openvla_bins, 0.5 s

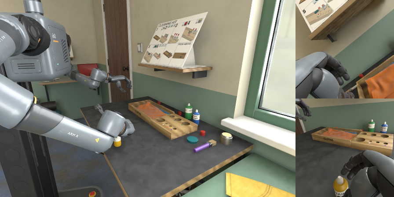R -133 158 709, -44 60 67, 72 -20 66, 48, tips 17 14 124, 26 78 125, 6 79 125, -13 40 66. L -143 -65 1095, 44 75 50, -73 62 -28, 25, tips 17 -26 123, 25 -67 124, 6 -67 124, -14 -67 121. Camera 417, -1 -96 -29

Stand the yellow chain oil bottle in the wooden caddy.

126 131 131 128 128 128 130 128 126 128 128 129 128 128 129 128 128 128 128 128 128 128 128 128 128 66 128 128 128 128 128 128 128 128 128 128 128 128
